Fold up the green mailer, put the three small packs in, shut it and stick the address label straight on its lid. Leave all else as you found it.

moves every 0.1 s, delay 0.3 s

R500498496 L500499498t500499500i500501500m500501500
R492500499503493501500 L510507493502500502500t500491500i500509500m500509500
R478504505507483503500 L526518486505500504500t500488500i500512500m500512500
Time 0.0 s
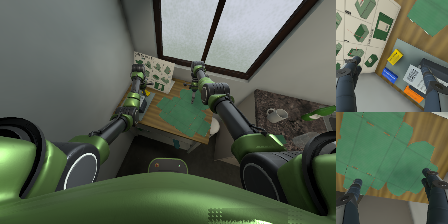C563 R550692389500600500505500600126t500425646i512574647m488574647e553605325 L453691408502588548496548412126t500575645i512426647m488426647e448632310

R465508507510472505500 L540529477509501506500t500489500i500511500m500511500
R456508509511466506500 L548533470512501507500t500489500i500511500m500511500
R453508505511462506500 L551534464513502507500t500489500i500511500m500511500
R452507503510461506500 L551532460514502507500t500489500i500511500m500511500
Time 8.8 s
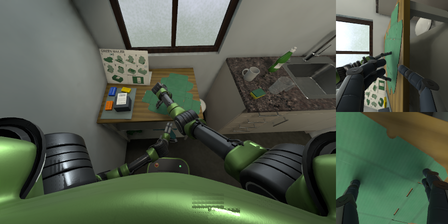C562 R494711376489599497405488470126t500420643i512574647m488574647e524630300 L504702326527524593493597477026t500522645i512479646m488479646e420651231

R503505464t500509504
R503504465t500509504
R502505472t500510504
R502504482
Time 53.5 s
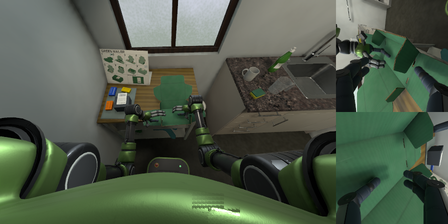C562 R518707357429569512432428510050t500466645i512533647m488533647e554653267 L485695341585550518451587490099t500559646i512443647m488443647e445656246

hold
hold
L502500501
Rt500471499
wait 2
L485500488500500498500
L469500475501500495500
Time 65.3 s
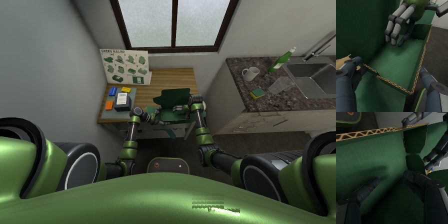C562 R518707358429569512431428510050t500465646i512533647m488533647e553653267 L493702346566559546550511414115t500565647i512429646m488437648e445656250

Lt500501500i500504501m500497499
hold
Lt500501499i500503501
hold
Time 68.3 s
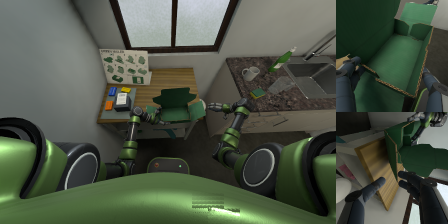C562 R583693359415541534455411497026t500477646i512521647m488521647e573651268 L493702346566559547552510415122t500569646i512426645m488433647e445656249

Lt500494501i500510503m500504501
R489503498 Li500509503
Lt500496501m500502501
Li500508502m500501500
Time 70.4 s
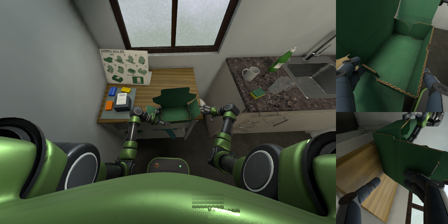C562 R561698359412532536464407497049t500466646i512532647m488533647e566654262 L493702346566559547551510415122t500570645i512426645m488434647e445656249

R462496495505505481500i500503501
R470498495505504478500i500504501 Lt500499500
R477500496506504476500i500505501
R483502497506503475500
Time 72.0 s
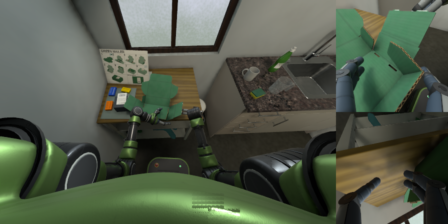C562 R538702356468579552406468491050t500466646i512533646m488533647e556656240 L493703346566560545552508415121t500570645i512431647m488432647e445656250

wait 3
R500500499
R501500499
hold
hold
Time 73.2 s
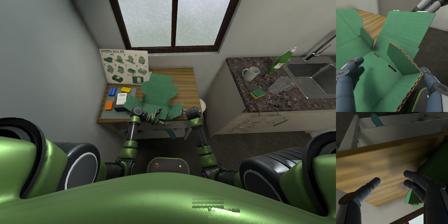C562 R538703356470580552405471491050t500466646i512533646m488533647e556656241 L493703346566560545552508415121t500570645i512431647m488432647e445656249

R501518500498499477500t500505500m500495500
R501519500498499474500t500506500i500495500m500495500
R501516500498500473500t500506500i500495500m500495500
R502512500498500474500t500506500i500495500m500495500
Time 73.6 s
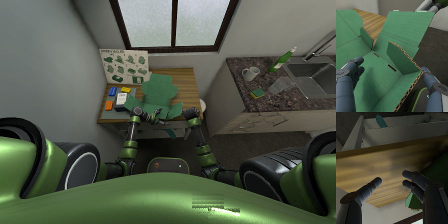C562 R538705356477583550403479490043t500470646i512530646m488529647e555656242 L493703346566560546552508415121t500570645i512431647m488432647e445656250

R503508500499500481500t500506500i500495500m500495500
R504505500500500488500t500506500i500495500m500495500
R504503500t500506500i500495500m500495500
R505502499t500506500i500496500m500495500
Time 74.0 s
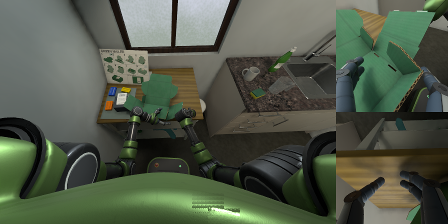C562 R539710356501588548401507490031t500476646i512525646m488524647e554656247 L493703345566560545552508415121t500570645i512431647m488432647e445656249

R504502499t500506500i500496501m500495500
Rt500506500i500496501m500495500
Rt500506500i500496501m500495500
Rt500506500i500495500m500494500
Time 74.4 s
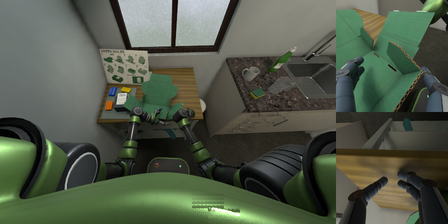C562 R541711357507587548401514490019t500483646i512520646m488519647e553656249 L493703346566560546552508415121t500570645i512431647m488432647e445656250

Rt500506500i500495500m500494500
Rt500506500i500495500m500494500
Ri500495501m500494500
R501501499500500501500i500496501m500494500
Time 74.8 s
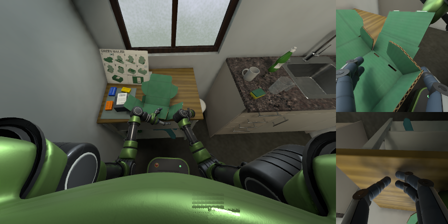C562 R541711357507587548401514490007t500490646i512515647m488513647e553656249 L493703346566560545552508415121t500570645i512431647m488432647e445656250

R502500499499500505500i500495500
R503500499499500509500i500494500
R503499499499500512500t500503498i500497499m500497498
R503498499499500514500t500509495i500494497m500492496
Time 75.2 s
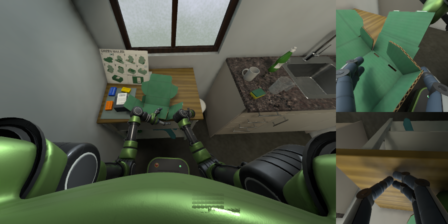C562 R541711357507587548401514490000t500495646i512510647m488506647e553656249 L493703346566560546552508415121t500570645i512431647m488432647e445656250

R503498499499500515500t500514492i500491495m500488494
R503497500498500516500t500518489i500487493m500485492
R503497500498500517500t500512494i500492496m500489495
R503498500498500518500t500504498i500497499m500495498
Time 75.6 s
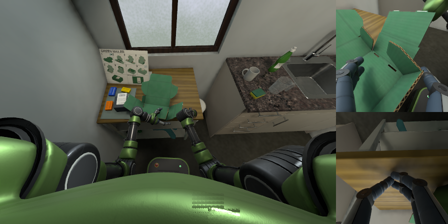C562 R542711356496588547401501490000t500497645i512505646m488504646e554656247 L493703345566560545552508415121t500570645i512431647m488432647e445656249

R504499499498500519500t500499501i500502501m500499500
R504499499498500520500t500499500m500499500
R504499499498500521500
R504498500499500520500m500499499
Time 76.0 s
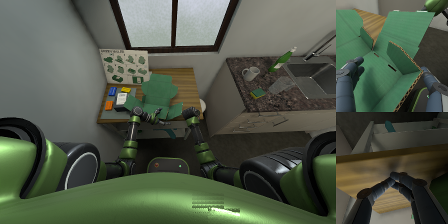C562 R542711357480587545402483490000t500498644i512505645m488503646e555656246 L493703345566560545552508415121t500570645i512431647m488432647e445656249

R503498500499500515500
hold
Ri500499500
hold
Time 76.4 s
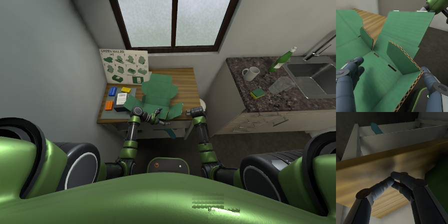C562 R543711356462582543408462491000t500496644i512506646m488504646e555656245 L493703345566560545552508415121t500570645i512431647m488432647e445656249

hold
hold
R500499499501500492500
R499499499502500485500
R498499498502500479500
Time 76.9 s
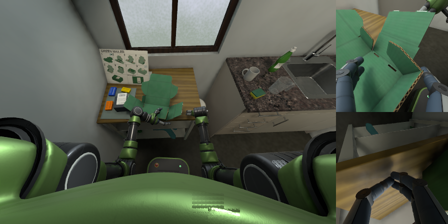C562 R543710357458580543410457491000t500496644i512506646m488504646e555656245 L493703345566560545552508415121t500570645i512431647m488432647e445656249

R498499499503500477500 L501500501
R503499502502503483500 L504499508500503500500
R509499506501506490500 L508499516500505500500
R514499509501508496500 L512499523500508500500
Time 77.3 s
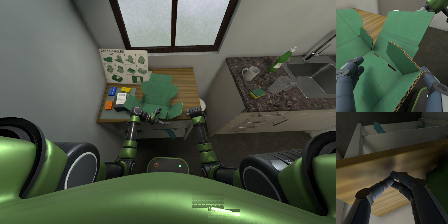C562 R543711356470585544405471491000t500496644i512505646m488504646e555656245 L493703345566560545552508415121t500570645i512431647m488432647e445656249

R516500510500509498500 L514500526500509500500
R517500510500509499500 L515499527500509500500
R516499510500509500500 L514499525500509500500
R511499507m500499500 L510499518
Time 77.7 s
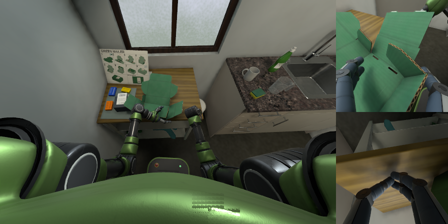C562 R546711358483587546402483496000t500496644i512505646m488504646e555656247 L495703350568560542547507412121t500570645i512431647m488432647e445656255

L506499511
hold
R501499500
hold
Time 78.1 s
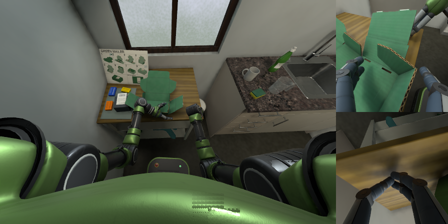C563 R550711361487587547402483504000t500496644i512505646m488504646e554656250 L499703357572560536540507409121t500570645i512431647m488432647e446654267

L500499499
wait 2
L499499498
hold
L499499498
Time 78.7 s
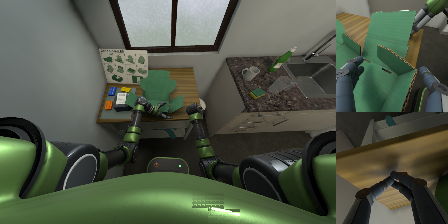C563 R551711362487587548402483505000t500496644i512505646m488504646e554656250 L500703358572560535539507408121t500570645i512431647m488432647e447654269

hold
hold
R508483499497500508500t500498500i500502500m500501500 L499502498495501504500
R515467499495499517500t500486502i500512501m500513501 L498505498489501507500
R522452499493498524500t500474502i500521501m500521501 L497508498484502510500
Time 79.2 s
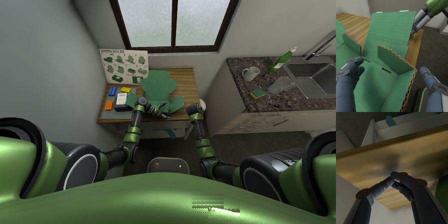C563 R551711362487587548402483505000t500496644i512505646m488504646e554656250 L499703358572560535539507408121t500570645i512431647m488432647e446654269

R524447499492498528500t500471501i500525500m500527500 L497509498483502511500
R522446499492497529500t500480500i500519500m500521500 L497511498485502510500
R517447500492497529500 L497511498489501507500
R507453501492497529500m500505500 L498513498493501504500
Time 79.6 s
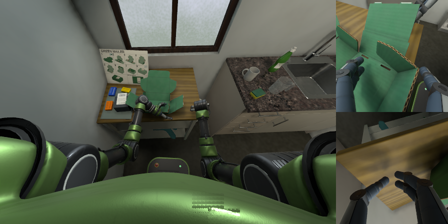C562 R555701361472586543406467505020t500480646i512518647m488517647e555656252 L499705357568568528538500407121t500570645i512431647m488432647e447653272

R497460502492497528500 L499513498
R488467502492497528500 L499510498
R483471503492497528500 L501506499
R480474503492498528500 L508505497
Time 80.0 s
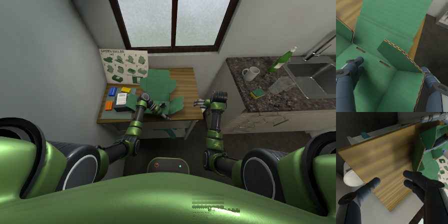C563 R559686361446577535420440507050t500466646i512532647m488533647e558655260 L498708357563576518537492407121t500570645i512431647m488432647e448651278

R480476504492498527500 L517504495
R485482503494498520500 L527504493
L533503491498500500500
L538503489m500506503
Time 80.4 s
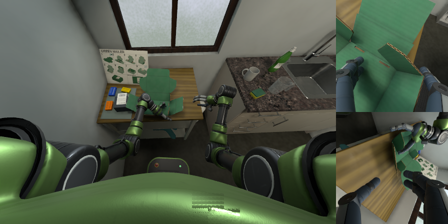C562 R553677363425560527441420511050t500465646i512533647m488533647e562652268 L499710357562576519537493407122t500570645i512431647m488429646e448651279

L541502488m500509503
L544502487m500510504
L545502487m500512504
L546502487m500513505
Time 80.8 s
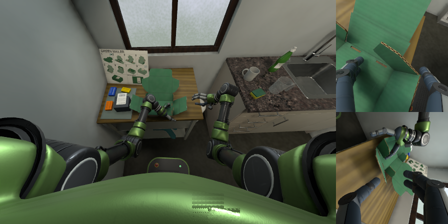C563 R550673363417550524452413514050t500465646i512533647m488533647e564651272 L508710355561577519537493407125t500570645i512431647m488424644e450651277

L546503487m500514504
L546503486m500514504
L545503486m500514504
L544503486m500514504
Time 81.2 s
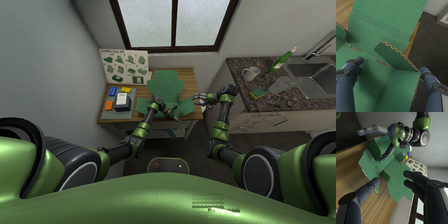C562 R550673363417550524452413514050t500465646i512533647m488533647e564651272 L522710352561577519537493407124t500570645i512431647m488427645e454651277

L542503487m500514504
L538502488m500514504
L533502489
L524502492m500513503
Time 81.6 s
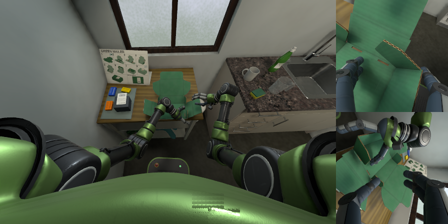C562 R550673363417550524452413514050t500465646i512533647m488533647e564651272 L535710348561577519537494407122t500570645i512431647m488430646e458651277

hold
L506503496
hold
Lm500506502
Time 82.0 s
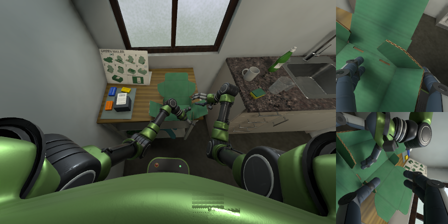C562 R550673363417550524452413514050t500465646i512533647m488533647e564651272 L545710346561577519537494407120t500570645i512431647m488434647e462650278

Lm500504502
Lm500503501
Lm500502501
L499500497m500501500
L499494494m500499500
L499481491498500499500
L500465490m500498500
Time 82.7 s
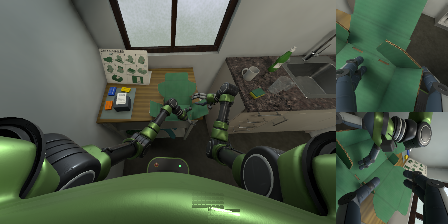C562 R550673363417550524452413514050t500465646i512533647m488533647e564651272 L546710346562576519537493407119t500570645i512431647m488437648e463649279

L499452490m500496499
L497447491m500496499
L488451494500498498500
L475458500501495496500m500498499
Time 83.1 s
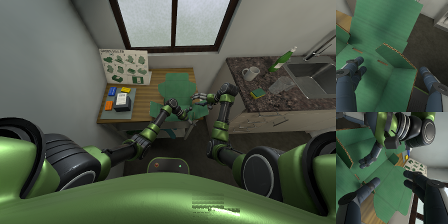C563 R550673363417550524452413514050t500465646i512533647m488533647e564651271 L546705343562577518537492407119t500570645i512431647m488436648e461650276

R494505500500500499500 L460468506501491494500
R483514499499499496500 L447476512502489493500
R473523499499499494500 L439482514503487492500
R467529498498498493500 L434485516503486491500
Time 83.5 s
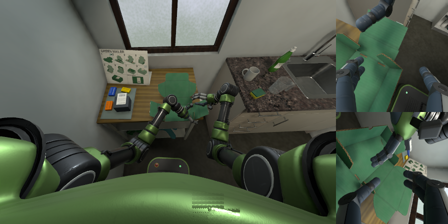C563 R550673363417550524452413514050t500465646i512533647m488533647e564651272 L543690342563576519538491408121t500570645i512431647m488432647e459652272

R466531499498498493500 L433486516503485491500
R466532499498498493500 L433486517503485491500
R466532499498498492500 L435488519503486492500
R465532499499498492500 L438491521503486492500
